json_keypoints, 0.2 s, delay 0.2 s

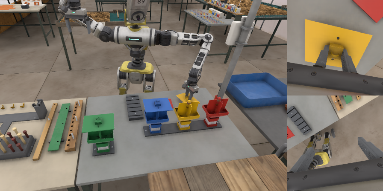R 301 -300 1317, 0 0 -100, 0 -100 0, 110. L 264 436 862, 1 -1 -100, -85 -53 -1, 31. Base. Camera 1302 199 1651, -79 -8 -61, -12 99 3
{"right": {"points": [300.6, -299.7, 1437.0, 300.8, -234.7, 1316.9, 300.7, -364.7, 1317.0]}, "left": {"points": [262.9, 437.1, 982.1, 242.4, 422.9, 861.9, 285.7, 450.0, 862.2]}, "base": [0.0, 0.0, 0.000]}

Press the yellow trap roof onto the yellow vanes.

{"right": {"points": [300.9, -299.7, 1436.9, 301.2, -234.8, 1316.8, 301.0, -364.8, 1316.9]}, "left": {"points": [308.7, 428.6, 1062.2, 301.7, 420.7, 942.2, 316.1, 435.4, 942.2]}}
